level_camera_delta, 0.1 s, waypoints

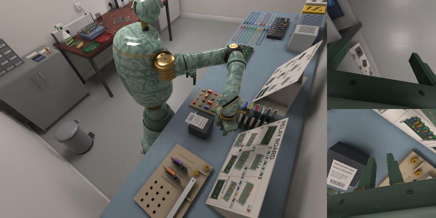R 181 698 406, 1 100 -1, 16 -1 -99, 21. L 96 991 1122, 0 100 0, -43 0 90, 110. Base. Camera 1697, -12 77 63, 99 15 0

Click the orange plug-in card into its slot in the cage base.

R434503461500524500500 L500500500 B500500499
